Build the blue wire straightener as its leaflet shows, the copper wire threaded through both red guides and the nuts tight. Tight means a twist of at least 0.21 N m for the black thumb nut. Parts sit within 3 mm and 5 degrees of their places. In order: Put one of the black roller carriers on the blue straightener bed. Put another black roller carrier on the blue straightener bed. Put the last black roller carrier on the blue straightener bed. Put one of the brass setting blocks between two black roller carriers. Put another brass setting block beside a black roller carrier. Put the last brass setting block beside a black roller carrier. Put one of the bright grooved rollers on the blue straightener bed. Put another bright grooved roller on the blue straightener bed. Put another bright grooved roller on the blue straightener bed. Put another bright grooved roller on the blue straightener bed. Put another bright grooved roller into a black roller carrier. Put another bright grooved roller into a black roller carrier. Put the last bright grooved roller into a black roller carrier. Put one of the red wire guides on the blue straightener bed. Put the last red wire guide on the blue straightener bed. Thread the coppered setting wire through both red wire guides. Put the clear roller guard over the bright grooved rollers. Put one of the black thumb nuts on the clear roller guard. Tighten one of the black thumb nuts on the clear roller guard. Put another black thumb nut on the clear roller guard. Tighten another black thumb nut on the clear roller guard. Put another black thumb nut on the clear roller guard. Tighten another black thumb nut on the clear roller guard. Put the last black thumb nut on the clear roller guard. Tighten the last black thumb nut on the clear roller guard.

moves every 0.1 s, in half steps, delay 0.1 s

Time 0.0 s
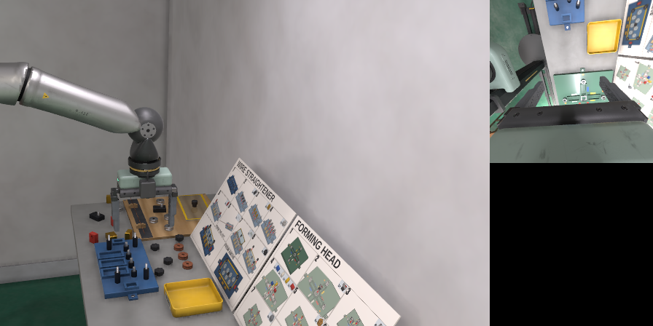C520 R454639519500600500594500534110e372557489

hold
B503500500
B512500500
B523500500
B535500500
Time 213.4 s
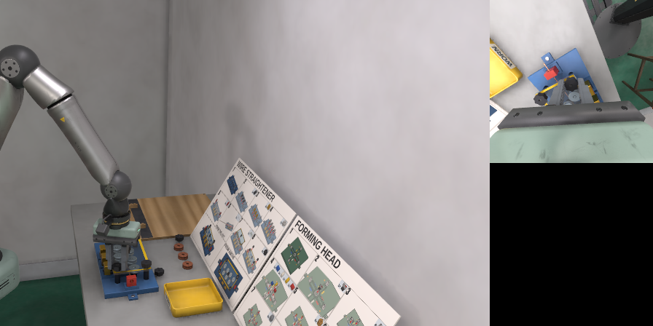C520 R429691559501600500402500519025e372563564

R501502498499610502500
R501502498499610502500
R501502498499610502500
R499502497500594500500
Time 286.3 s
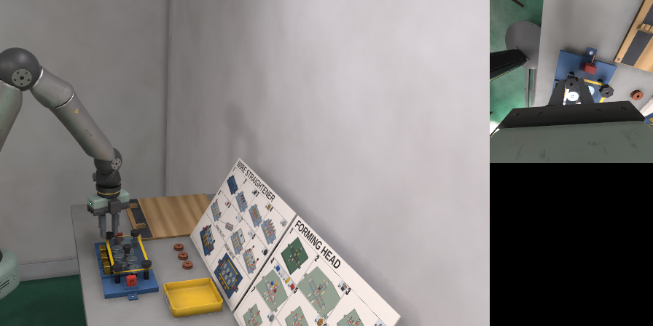C520 R414690602500600500578500563026e374564558

R499500502500576500500
R499500502500598500500
R499500502500606500500
R499500502500606500500
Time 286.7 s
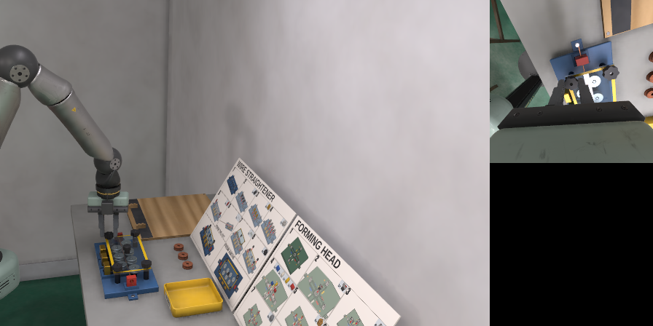C520 R414690602500600500600500505026e371563562

R499500502500606500500e491498516
R499500502500606500500
R499500502500606500500
R501500503500608500500
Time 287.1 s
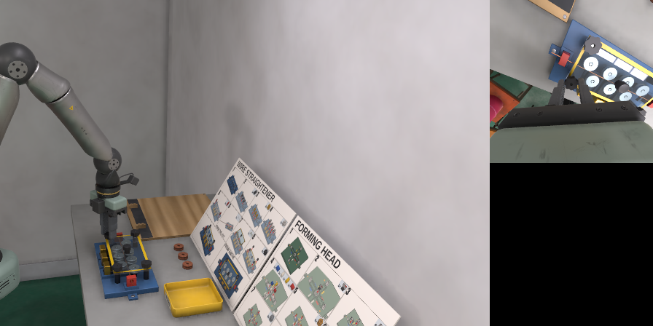C520 R414691602500600500571500430026e369562566

R501500503500608500500
R501500503500606500500
R501500503500606500500
R501500503500606500500
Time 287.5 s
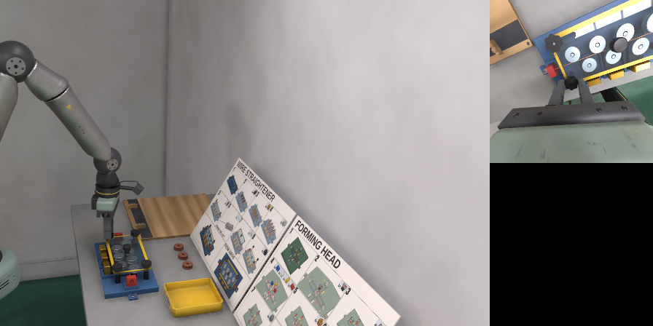C520 R413691602500600500497500400026e366562570

R502500501500606500500e495500511
R502500501500600500500
R502500501500562500500
hold
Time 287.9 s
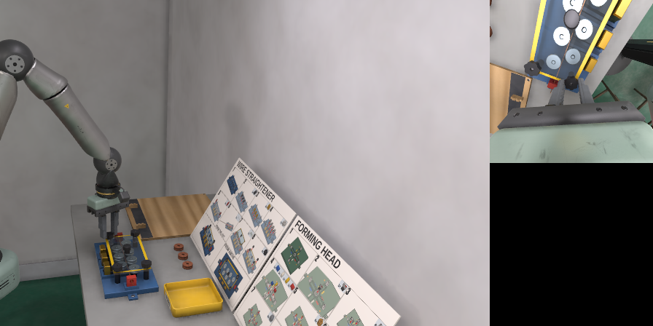C520 R414691602500600501429500429026e364561573

hold
R502500501500500500500
hold
R502500501500506500500
R502500501500532500500
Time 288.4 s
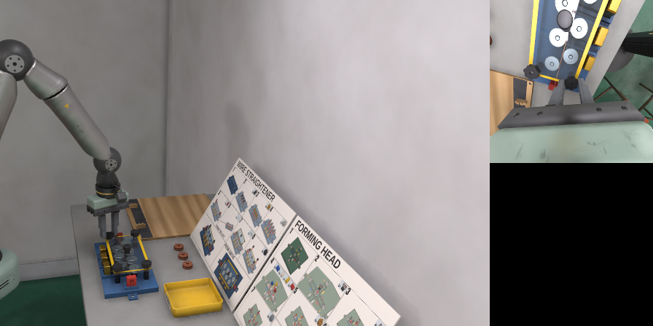C520 R414691602500600501427500432026e364561574

R502500501500562500500
R502500501500574500500
R502500501500576500500
R502500501500578500500
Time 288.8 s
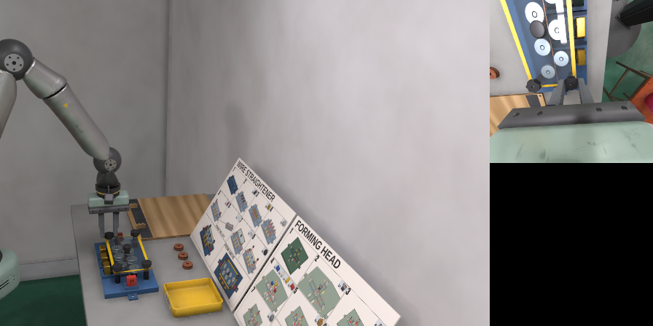C520 R414691602500600501404500473026e363561576

R502500501500578500500
R501500498500580500500
R501500498500574500500e497502507
R500500500500546500500
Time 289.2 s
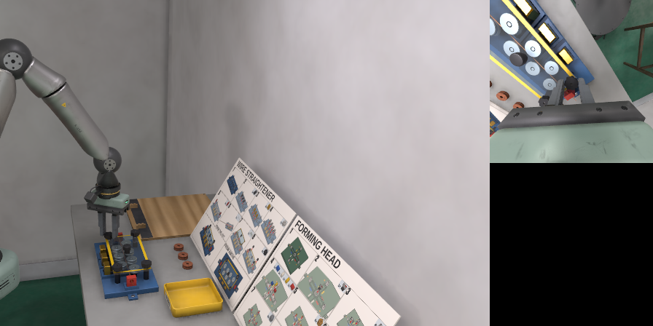C520 R414691602500600501405500531028e362562579

hold
hold
R500500500500502500515
R500500500500502500509
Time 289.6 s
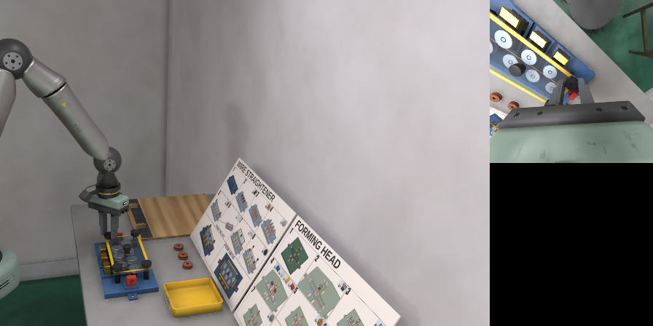C520 R414691602500600500410500543026e361562579

hold
hold
R500498500
R500482500
R500462500498494499512
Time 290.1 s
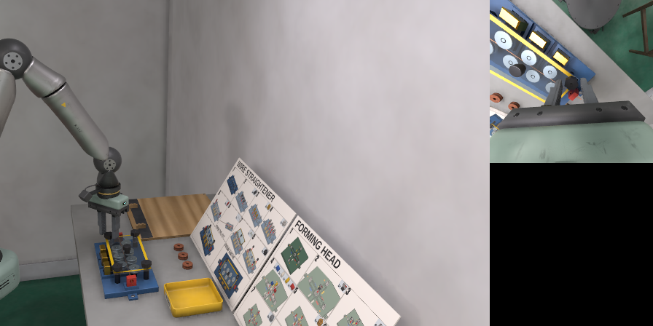C520 R414690602500600500410500544035e361562579

R501440498500472500500
R500424494500448500514
R503418482500436500500
R503422471499430502513
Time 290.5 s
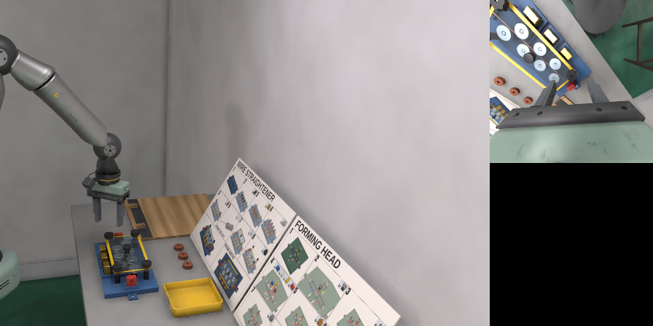C520 R414678602501600500403501524062e354558572

R506432455499430502500
R507442447500434500505
R507456453500450500500
R507472468498466499500
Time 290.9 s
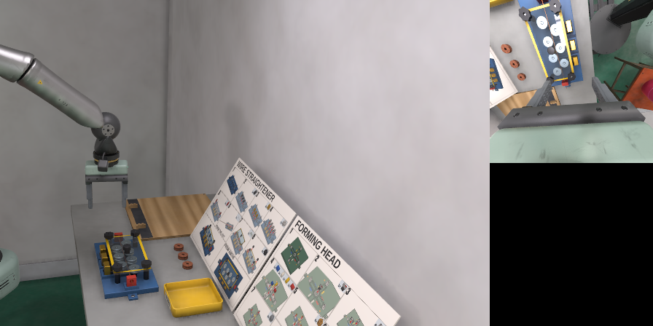C520 R415662593500600501404501472080e344555562

R504488484498482499500
R500496496
hold
hold
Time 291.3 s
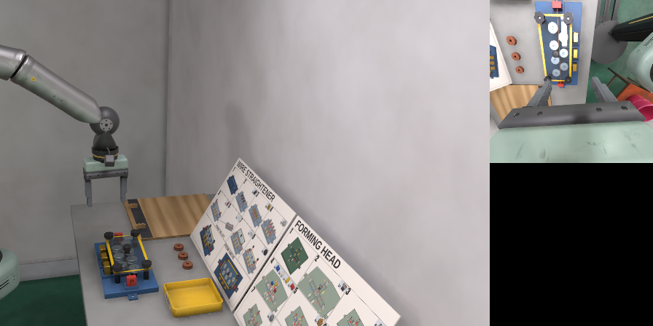C520 R416658588501600500410501456080e342555560

hold
hold
hold
hold
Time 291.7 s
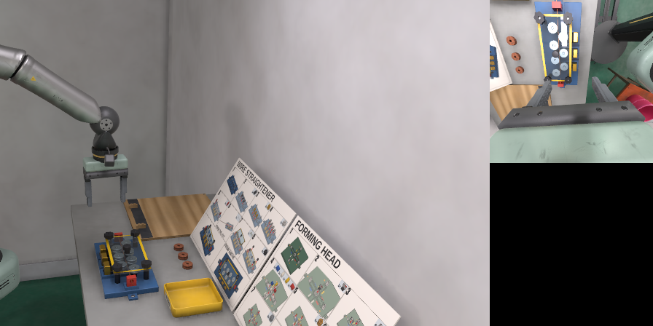C520 R416658588501600500410501457080e342555560

hold
hold
hold
hold
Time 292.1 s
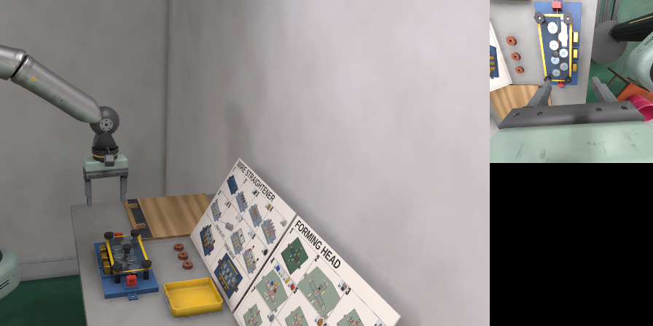C520 R416658588501600500410501457080e342555560

done
